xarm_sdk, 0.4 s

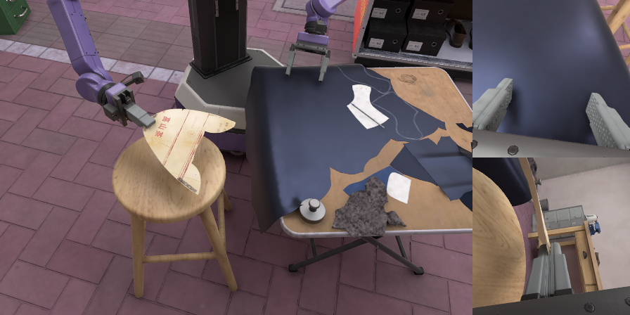R 369 -521 99, 96 27 -7, 7 2 100, 2. L 371 4 19, 41 -56 -72, -80 -59 0, 94. Camera 999 -701 712, -52 37 -77, 58 82 0
right.set_servo_cartesian([369.0, -520.7, 99.4, 94.2, 0.1, 105.6])
right.set_gripper_position(15)
left.set_servo_cartesian([370.9, 4.5, 19.2, -179.9, -43.8, -53.6])
left.set_gripper_position(850)

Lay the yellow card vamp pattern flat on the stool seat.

right.set_servo_cartesian([325.5, -591.9, 53.8, 94.1, 0.1, 101.3])
right.set_gripper_position(0)
left.set_servo_cartesian([371.0, 5.2, 11.2, -179.9, -42.9, -53.6])
